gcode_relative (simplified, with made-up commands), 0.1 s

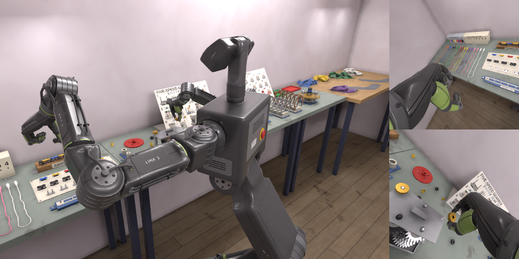R 478 -305 194, 1 -18 -98, 94 -34 7, 12, tips 15 27 124, 15 64 126, 7 45 63, -11 42 56, -22 42 51. L 459 433 375, 9 -15 -98, -86 -51 0, 23, tips 17 -20 107, 16 -73 108, 6 -44 74, -10 -40 66, -22 -39 60. Base. Camera -314 852 769, 46 -78 -42, -86 -50 -1

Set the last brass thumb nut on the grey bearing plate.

T1 G91 G1 X1.3 Y-0.8 Z-1.1 A-2.5 B1.8 C1.1 S0.0
T2 G91 G1 X0.0 Y0.0 Z0.0 A0.0 B0.0 C0.0 S23.3
